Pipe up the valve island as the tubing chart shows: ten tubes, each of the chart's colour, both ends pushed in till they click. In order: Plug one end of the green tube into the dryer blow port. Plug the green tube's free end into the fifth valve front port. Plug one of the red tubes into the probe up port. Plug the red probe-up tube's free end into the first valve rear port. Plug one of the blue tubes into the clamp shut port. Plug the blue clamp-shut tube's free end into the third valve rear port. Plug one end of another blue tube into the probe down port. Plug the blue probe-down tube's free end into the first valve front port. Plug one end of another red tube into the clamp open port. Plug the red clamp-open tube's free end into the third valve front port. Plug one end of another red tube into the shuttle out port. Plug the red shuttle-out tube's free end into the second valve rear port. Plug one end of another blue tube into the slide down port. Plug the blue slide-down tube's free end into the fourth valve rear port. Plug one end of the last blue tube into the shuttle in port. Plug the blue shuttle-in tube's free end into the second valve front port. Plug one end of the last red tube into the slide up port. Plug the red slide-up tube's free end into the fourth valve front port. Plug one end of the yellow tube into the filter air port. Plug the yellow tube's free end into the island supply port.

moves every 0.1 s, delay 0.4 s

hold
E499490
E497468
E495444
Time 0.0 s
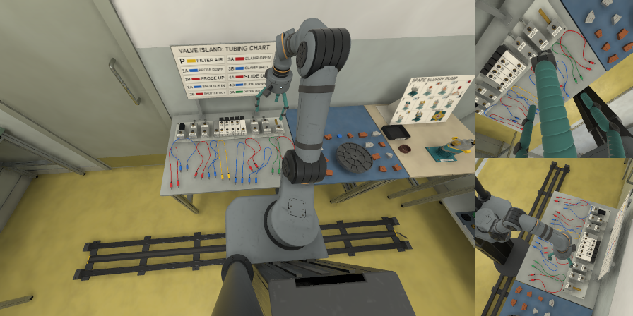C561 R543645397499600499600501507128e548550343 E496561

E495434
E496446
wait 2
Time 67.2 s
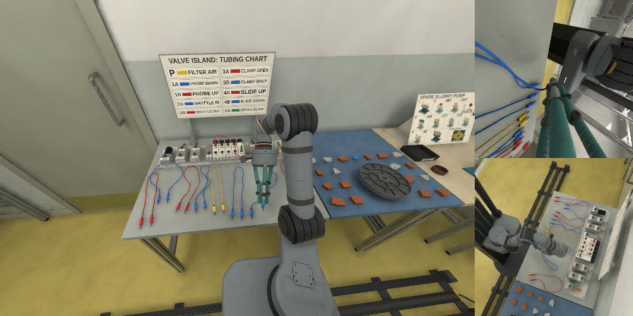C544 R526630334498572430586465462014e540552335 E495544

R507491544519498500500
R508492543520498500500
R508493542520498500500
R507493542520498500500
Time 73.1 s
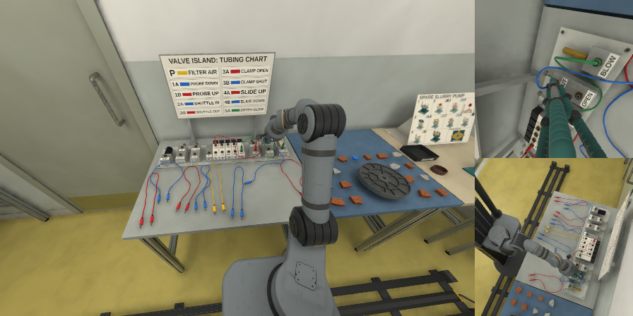C544 R543641431493580560591530470014e553554336 E495544

R500512499
R500507499
R500503500
R500499501
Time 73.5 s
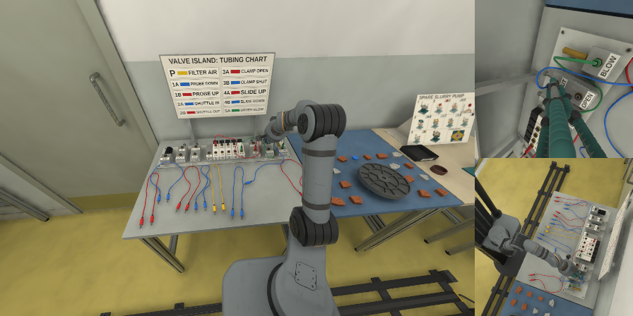C544 R543641431493579561591530470014e553554336 E495544

hold
hold
hold
R500498500
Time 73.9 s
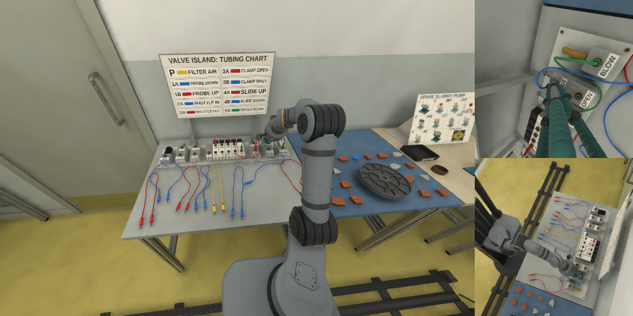C544 R543640430493582557591529469014e553554336 E495544

hold
hold
hold
hold
R500500500
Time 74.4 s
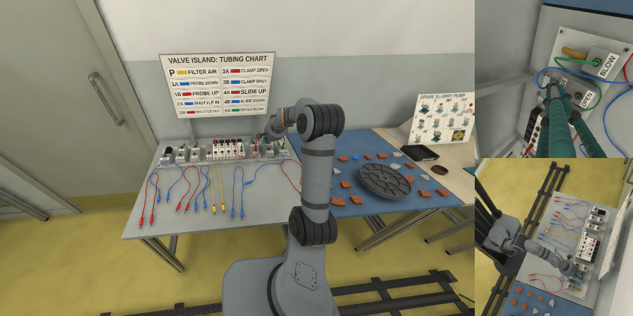C544 R543640430494582557591529469014e552554336 E495544

hold
hold
hold
hold
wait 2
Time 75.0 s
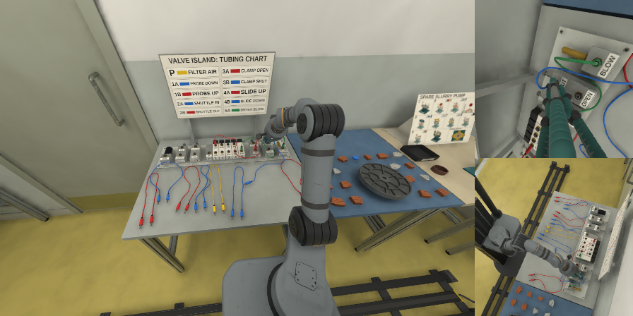C544 R543640430494582557591529469014e552554336 E495544

hold
R500500500500500500513
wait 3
R500497498
R501483489
R502469479500501500500
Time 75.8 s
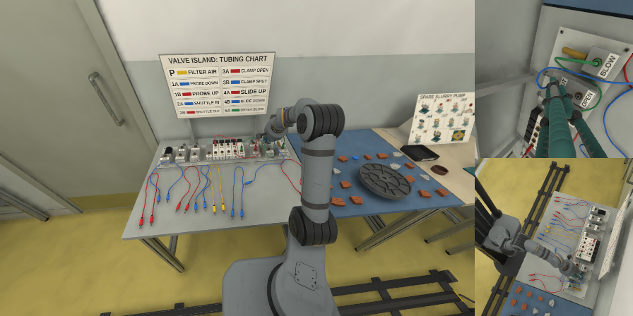C544 R543640430494582557591529469025e552554336 E495544

R502462472498502500500
R500464470495504499500
R498472472491508499500
R496481475488512500500
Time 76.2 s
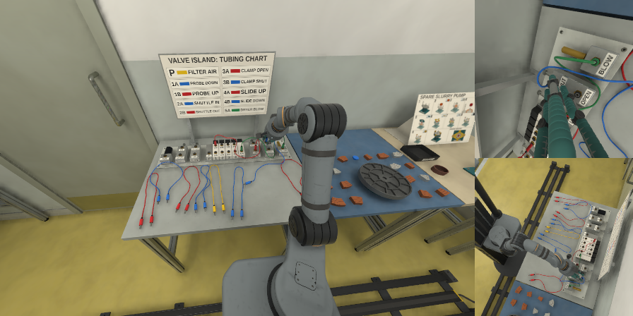C544 R544636427494582557591529469027e553550329 E495544

R495487477486514500500
R494492477485515501500
R493496478485515501500
R493498479486514502500
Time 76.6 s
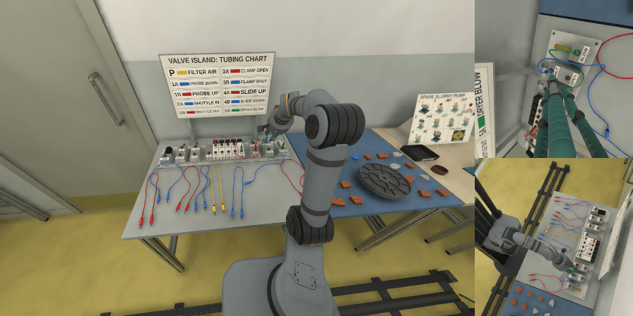C544 R543621414499587549586525456027e549546321 E495544

R492501481486514503500
R492503481486514503500
R492505482486514504500
R492506483487514505500
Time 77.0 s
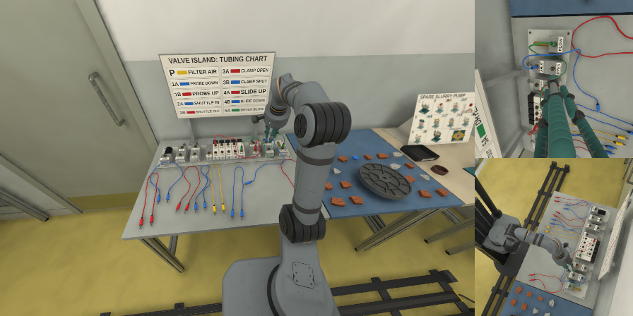C544 R541618405505595531576516437027e544548325 E495544

R493507484487514506500
R492507484488513506500
R493508484488513507500
R493508484489514508500
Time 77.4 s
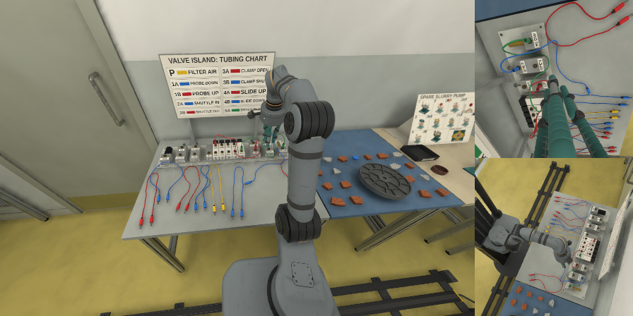C544 R537619397504599511561506421027e542551332 E495544

R494509485489514508500
R494510485489513508500
R494511486490513509500
R495512486491513510500
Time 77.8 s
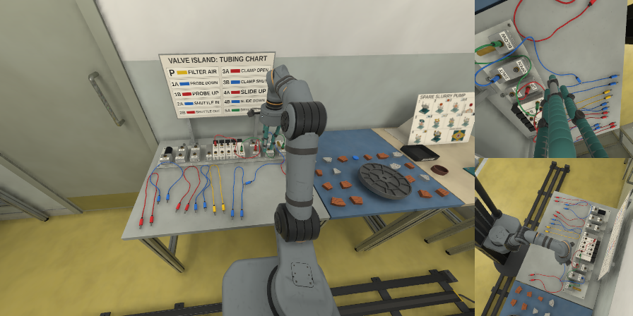C544 R534622389493599491541495409027e543554338 E495544

R495513485491513511500
R494515485491513511500
R494517485492514511500
R495518485493514511500
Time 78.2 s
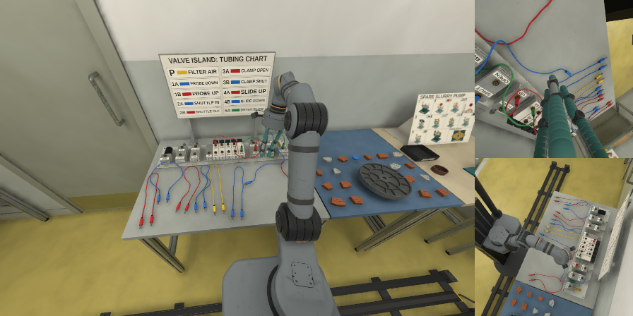C544 R531626384479596480525486404027e547555340 E495544

R495517485495512510500
R495515487496509508500
R497508492498505504500
hold
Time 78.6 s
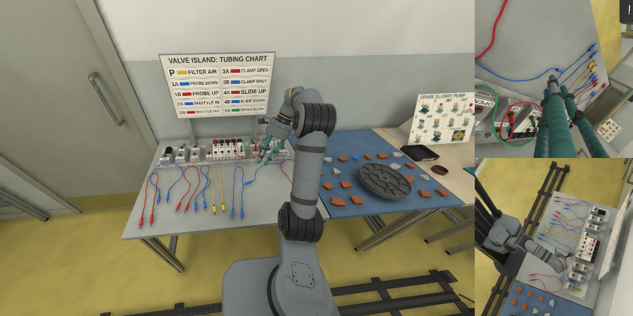C544 R529633377459588474509476403027e553555340 E495544

hold
hold
hold
R492507496497500506500
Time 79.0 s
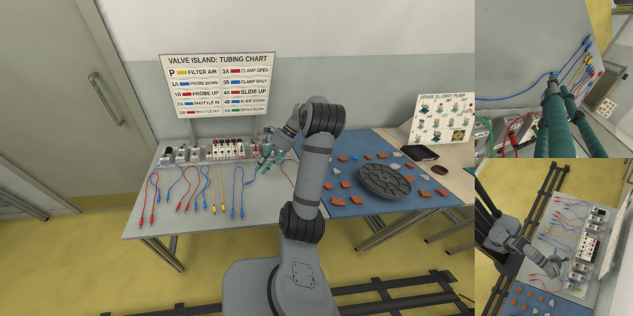C544 R527638373448582475500471404027e555555338 E495544

R484513492495500511500
R482516491493500514500
R483515491493500516500
R484518492493500515500
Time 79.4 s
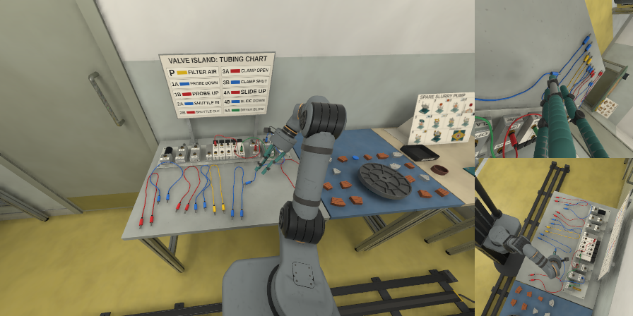C544 R525640372444578473502469405027e556555340 E495544

R486521493494500513500
R490519495497500508500
R496514497
R499507499
